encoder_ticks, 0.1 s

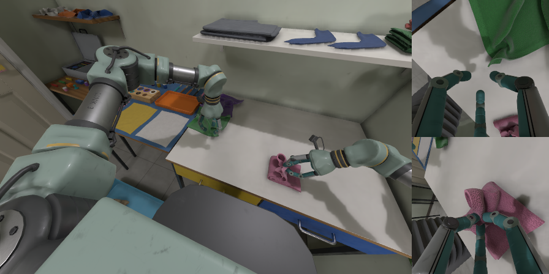R joints 71 54 -85 94 -83 66 -82, 499 -181 806, 0 67 -74, 0 -74 -67, 7, tips 0 -9 147, 10 7 146, -11 7 145. L joints 102 32 -112 91 -106 88 29, 544 181 859, 0 0 -100, 100 -1 0, 40, tips 0 28 147, 24 -14 147, -24 -14 147. Torso joints 286. Base. Head 22 48. Camera 99 29 1319, 62 25 -75, 37 -93 0
2856,2662,1082,3121,1105,2797,1120,7,0,-9,147,10,7,146,-11,7,145,3209,2410,771,3078,844,3053,2379,40,0,28,147,24,-14,147,-24,-14,147,286,0,0,2048,2298,2594

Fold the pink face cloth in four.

2852,2665,1083,3118,1108,2797,1112,14,0,13,132,-15,-8,127,13,-7,128,3209,2410,771,3078,844,3053,2379,40,0,28,147,25,-14,147,-24,-14,146,286,0,0,2048,2296,2594
